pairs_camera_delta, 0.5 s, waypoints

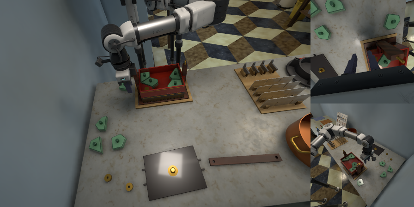R -112 -73 608, 8 55 83, -11 -82 56, 32. Base. Camera 623, -9 -56 -83

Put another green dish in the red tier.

position x=-128 y=+87 z=-24 rotation rx=-1.5 ry=-9.9 rz=+8.5 grip=+4 | base forward=+0 left=+0 turn_left=+0.0
